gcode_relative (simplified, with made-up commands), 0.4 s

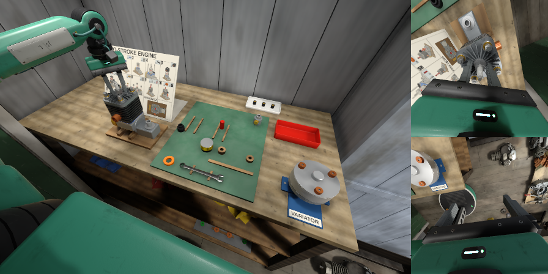R 397 -423 254, 0 0 -100, 0 -100 0, 110. L 525 544 218, 1 0 -100, -82 57 -1, 33. Base. Head 22 46. Camera 128 30 547, 64 26 -73, 37 -93 0

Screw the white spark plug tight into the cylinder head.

T2 G91 G1 X-0.4 Y0.8 Z0.2 A-0.2 B0.3 C46.1 S33.5
